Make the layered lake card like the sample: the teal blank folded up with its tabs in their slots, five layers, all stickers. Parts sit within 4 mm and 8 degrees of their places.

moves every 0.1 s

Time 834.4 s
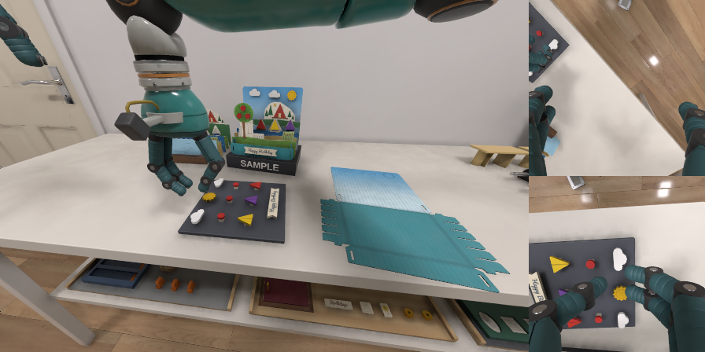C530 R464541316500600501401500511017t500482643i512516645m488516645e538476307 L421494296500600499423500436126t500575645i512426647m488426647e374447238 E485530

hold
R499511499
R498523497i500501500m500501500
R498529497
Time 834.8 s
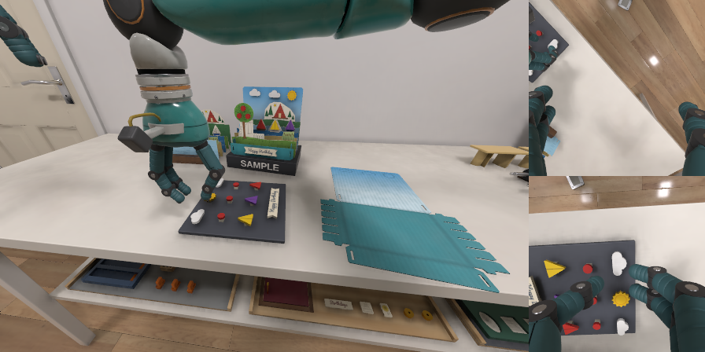C530 R463545315500600501401500511025t500478645i512521647m488521647e537479306 L421494296500600499423500436126t500575645i512426647m488426647e374447238 E485530

R499527499
R499522500
R500516500
R500508500
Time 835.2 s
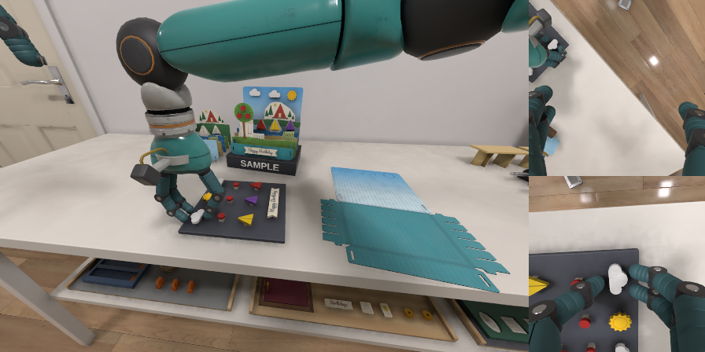C530 R463555315500600501401500511026t500478646i512521647m488521647e536485305 L421494296500600499423500436126t500575645i512426647m488426647e374447238 E485530

hold
hold
Rt500505500i500494500m500494500
hold
Rt500505500i500494500m500494500
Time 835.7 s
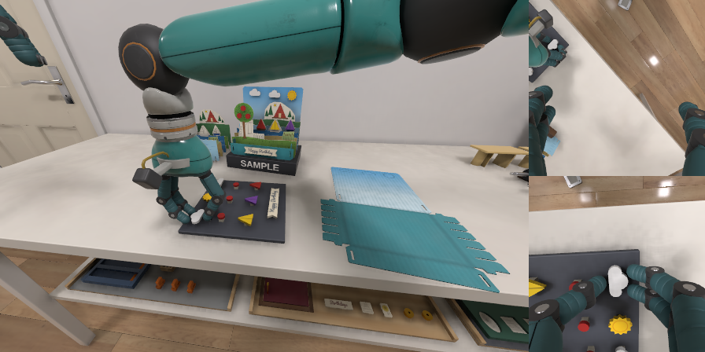C530 R463556315500600501401500511019t500481646i512517647m488517647e536485305 L421494296500600500423500436126t500575645i512426647m488426647e374447238 E485530

Rt500505500i500494500m500494500
Rt500505500i500499500m500494500
Rt500501500m500494500
Rt500503499i500496499m500498499
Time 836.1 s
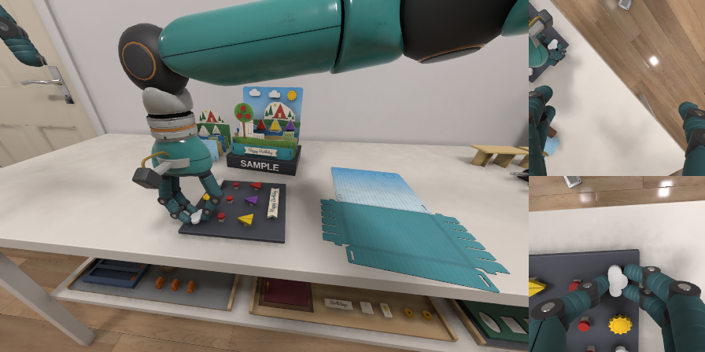C530 R463556315500600501401500511012t500485646i512514647m488513647e536485305 L421494296500600499423500436126t500575645i512426647m488426647e374447238 E485530

Rt500506497i500493497m500496497
Rt500507497i500492497m500495497
hold
Rt500507498i500493498
hold
R500498500m500494498
R500496500t500507497
R500491500
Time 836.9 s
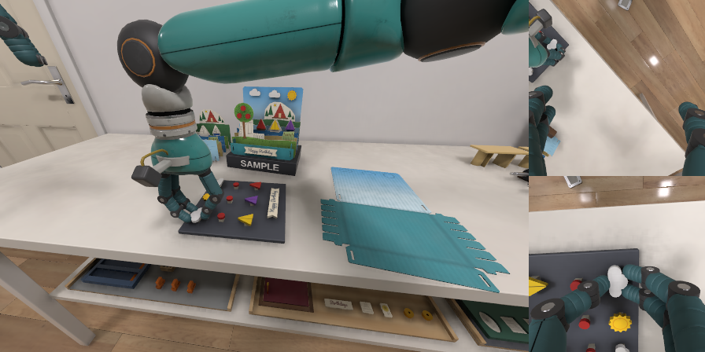C530 R463554315500600501401500511011t500485646i512514647m488512647e537484305 L421494296500600500423500436126t500575645i512426647m488426647e374447238 E485530

R500486500t500508497
R500480500i500492497
R500476500
R500480500
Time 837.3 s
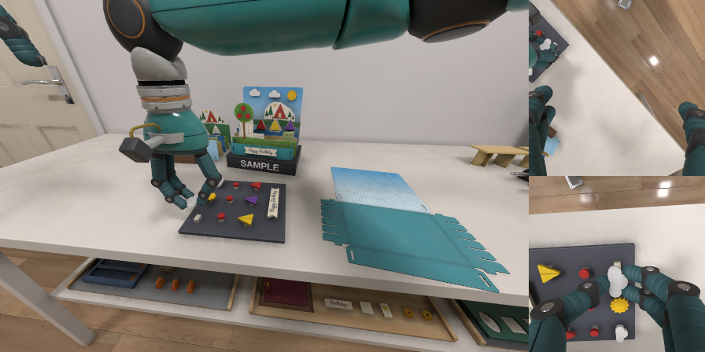C530 R463545315500600501401499511011t500485646i512514647m488512647e537480306 L421494296500600500423500436126t500575645i512426647m488426647e374447238 E485530

R500491500m500494498e500492501
Rt500509497
R500500500
hold
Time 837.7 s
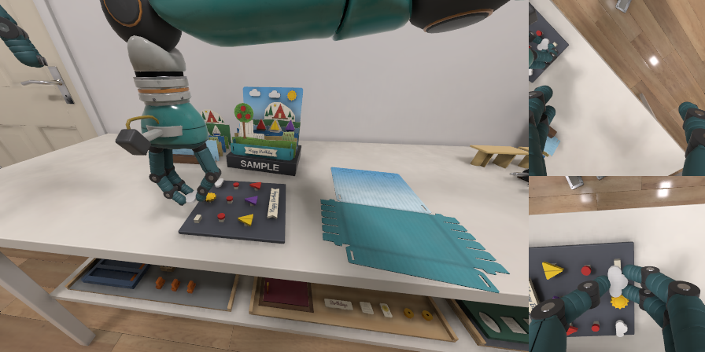C530 R463544315500600501401500511011t500485646i512514647m488512647e537478306 L421494296500600499423500436126t500575645i512426647m488426647e374447238 E485530

Rt500509496m500493497 B504499495
Ri500491497 B515496481
R500501501499500500500 B527492467
B532490462
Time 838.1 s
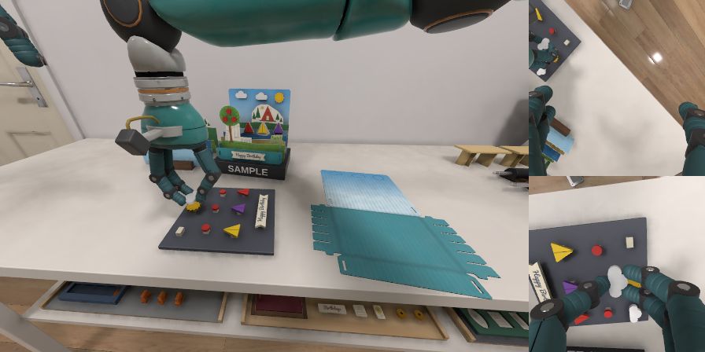C530 R463544315500600500401500511011t500485645i512514647m488512646e536479305 L421494296500600500423500436126t500575645i512426647m488426647e374448235 E485530

B526492469
hold
hold
hold
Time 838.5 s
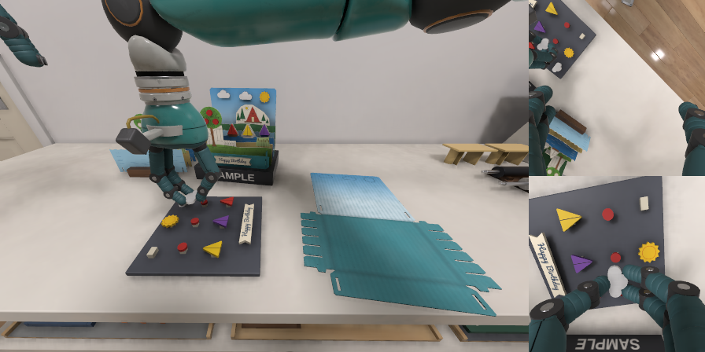C530 R463544315500600500401500511011t500485645i512514647m488512646e537479307 L421493296500600500423500436126t500575645i512426647m488426647e374448239 E485530

hold
hold
hold
hold
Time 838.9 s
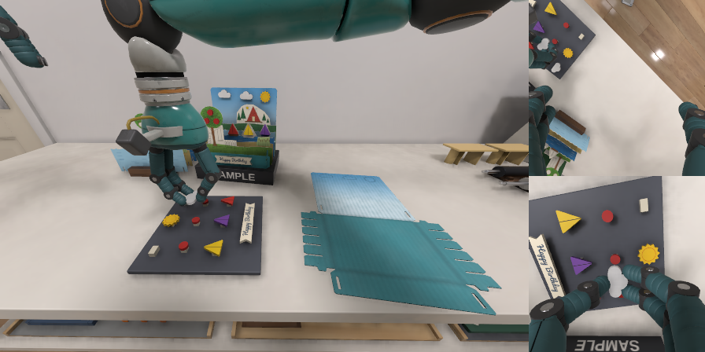C530 R463545315500600500401500511011t500485645i512514647m488512646e537479306 L421494296500600499423499436126t500575645i512426647m488426647e374447238 E485530

hold
R500500500
hold
R504500503500502500500
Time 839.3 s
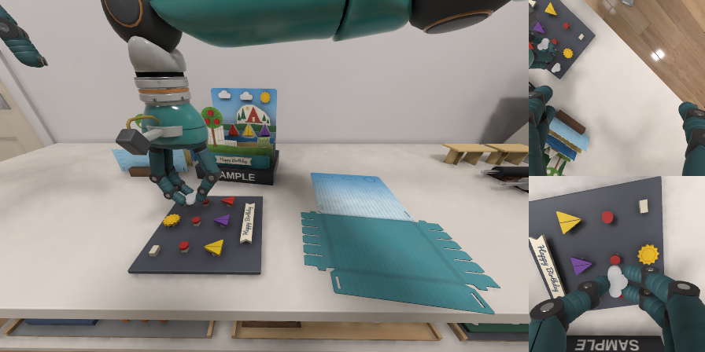C530 R463545315500600500401500512011t500485645i512514647m488512646e537479306 L421494296500600499423500436126t500575645i512426647m488426647e374447238 E485530

R518499510500510500500
R532500519500519500500
R542500526500525500500
R546500528500528500500
